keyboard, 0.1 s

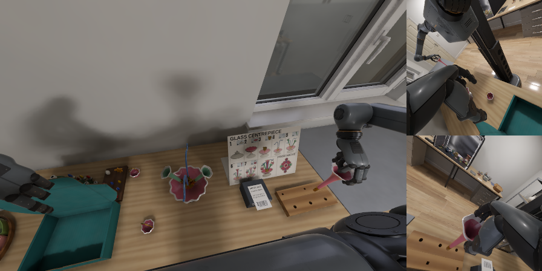R 529 491 256, 2 99 -11, -1 -11 -99, 57, tips 17 13 123, 27 89 124, 6 86 124, -13 42 57. L -427 382 120, 0 100 -1, -96 0 29, 47, tips 17 -3 124, 27 -89 125, 6 -44 75, -13 -40 66. Base. Head -10 48. Camera 798, 0 74 67, 100 0 0

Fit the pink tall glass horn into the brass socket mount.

R> a26 r10 w2 e3 x15 L> x1
